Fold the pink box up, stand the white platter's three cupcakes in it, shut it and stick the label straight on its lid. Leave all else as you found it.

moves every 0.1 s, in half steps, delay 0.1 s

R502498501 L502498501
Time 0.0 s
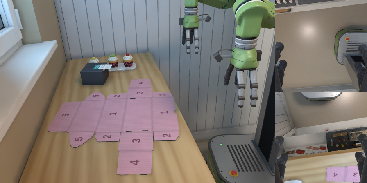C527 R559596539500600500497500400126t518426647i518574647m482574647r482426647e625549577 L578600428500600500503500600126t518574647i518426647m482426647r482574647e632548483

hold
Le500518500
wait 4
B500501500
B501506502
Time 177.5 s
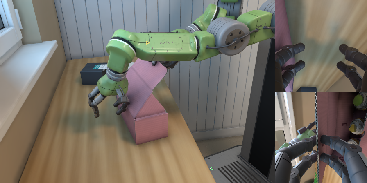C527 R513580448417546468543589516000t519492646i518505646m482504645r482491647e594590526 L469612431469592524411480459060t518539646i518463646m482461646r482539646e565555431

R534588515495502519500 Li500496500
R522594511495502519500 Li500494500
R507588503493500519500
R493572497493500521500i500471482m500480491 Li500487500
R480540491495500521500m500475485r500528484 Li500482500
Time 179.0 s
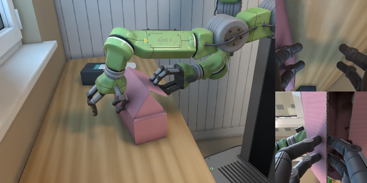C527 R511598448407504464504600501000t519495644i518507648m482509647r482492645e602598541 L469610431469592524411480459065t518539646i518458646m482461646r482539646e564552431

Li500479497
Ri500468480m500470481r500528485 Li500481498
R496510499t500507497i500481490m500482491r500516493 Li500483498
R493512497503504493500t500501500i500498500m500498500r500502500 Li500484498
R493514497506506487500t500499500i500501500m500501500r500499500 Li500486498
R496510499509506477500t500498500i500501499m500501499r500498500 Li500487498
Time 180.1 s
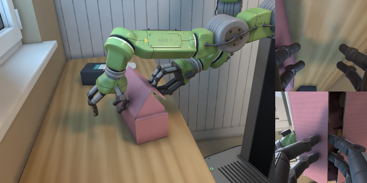C527 R511601448410530468528595510011t519489645i518516649m482517648r482487645e600596536 L469610431469592524411481459067t518539646i518456647m482461646r482539646e564553431

R493508497514500460500t500490501i500510498m500508499r500483502
R496508499515500462500t500500501i500502500m500502500r500486501 Li500496500
R498508498513500464500t500504500i500498501r500490501 Li500497500
R500512500512500468500r500500501 Li500498500
R500514500510500474500t500508498i500490498m500489498r500514498 Li500498500
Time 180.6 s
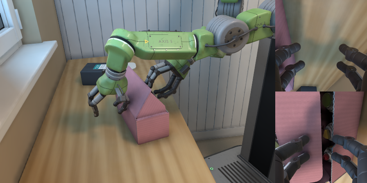C527 R511604448425561473558579520037t519473647i518527646m482526646r482468646e594592527 L469611431469592524411481459067t518539646i518456647m482461646r482539646e564553431

R502516502507500481500t500516494i500478492m500476492r500529492 Li500498500
R504520501505500489500t500520492i500474489m500472489r500530489 Li500499500
R507522503t500493502i500507502m500508502r500495502 Li500499500
R510522503t500483506 Li500499500
R511520505t500478507i500519507 Li500500499
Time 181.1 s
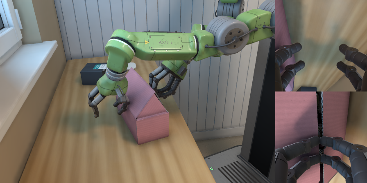C527 R512609448435572477568569524000t519491641i518506639m482506640r482492640e592590524 L469612431469592524411481459065t518539646i518458647m482461646r482539646e565554431

R508518503t500483504
R507514503t500488503m500503501 Li500500499
Li500499500
Rt500496501
Rt500499500
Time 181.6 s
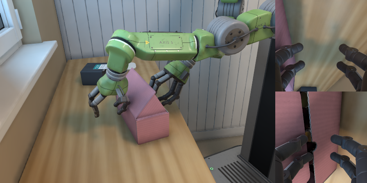C527 R514613449435572477568569524040t518469648i518525646m482525647r482475646e593591526 L470612431469592524411481459062t518539646i518461646m482461646r482539646e565554431

Rt499500500
Rt500501500 L500490502i500499500
Rt500502500 L497470505500502500500
Rt500503499 L501448508502504500500i500500501
Rt500503499 L518430510507506495500i500501500
Rt500503499 L538428515515506490500
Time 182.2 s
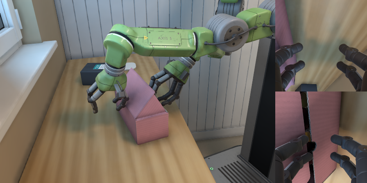C527 R514613449434572477568570524037t518472647i518525646m482525647r482475646e593591526 L470605432470592526410482460063t518539646i518460647m482461646r482539646e564551431

Rt500502500 L555434518520508487500
Rt500502500 L564456521520508487500
L559482520
L549500517
L532504514
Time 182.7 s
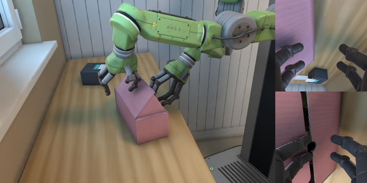C527 R514613449435572477568569524033t518476647i518525646m482525647r482475647e593591526 L482593437478590538407493463062t518539646i518461646m482461646r482539646e569551430

L519506507500500500500
L517512508498498502500
R507496503t500498501 L519518507494498503500i500495501
R522486513 L522522511488498500500i500494501
R528472528501500496500 L520528511484498498500i500493501
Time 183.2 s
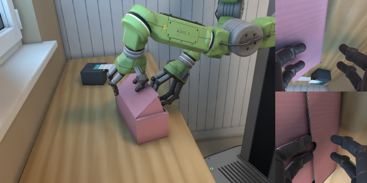C527 R515612449435572477568569524032t518476647i518525646m482525647r482475646e594591527 L488596439477591535408491463057t518539646i518466646m482461646r482539646e576558433

R519460546505498489500 L518530512481498497500i500492501
R495454561506498485500 L514534510479498497500i500491501
R466452574506500483500t500500499 L509536507481498497500i500491501
R447452580507502481500 L505532505486500498500i500490501
R439454581507500481500 Li500490501
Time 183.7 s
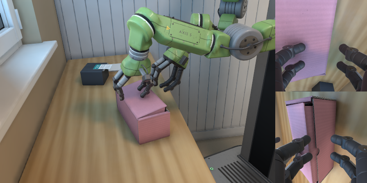C527 R515603462442578479574562527034t518475647i518525646m482525647r482475646e594589529 L491603441479595521408488463059t518539646i518464646m482461646r482539646e578562438

R437454582508500483500
R437454584508500483500
R449462570506502487500 L502498500
R473478538503502493500 L500490498
L491478491504500501500
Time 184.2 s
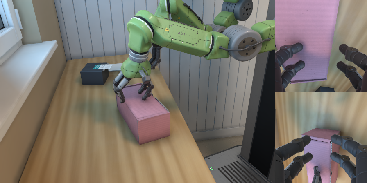C527 R499593482455588483583548530034t518475646i518525646m482525647r482475646e582581526 L491605441480596518408487464064t518539646i518459647m482461646r482539646e578563439

L475466477514500502500i500502499
L463464467522502501500i500505499
L458466462526504500500i500506499
L456466460529504502500i500504500
L456464460529504502500
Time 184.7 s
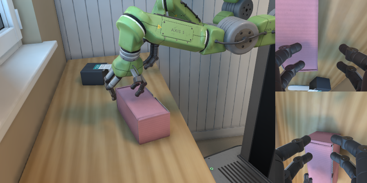C527 R499592484456588484583547529034t518475646i518525646m482525647r482475646e582580526 L484598436480593531407492464064t518539646i518459646m482461646r482539646e571554432

L467470468523502503500
L484482484512500502500
L499494496
hold
hold
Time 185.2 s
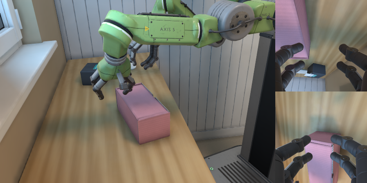C527 R498592483456588484583547529034t518475646i518525646m482525647r482475646e582580526 L476592429480586546407497464062t518539646i518461646m482461646r482539646e563541423

B499497500
B498486498
B497474497
B496468496
B496473497
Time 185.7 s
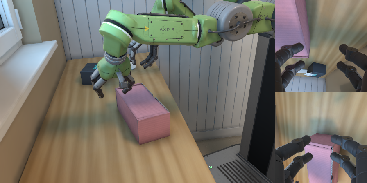C527 R498592487455588485583547530034t518475646i518525646m482525647r482475646e581580531 L475593433480586547407497465062t518539646i518461646m482461646r482539646e562542428

hold
hold
hold
hold
hold
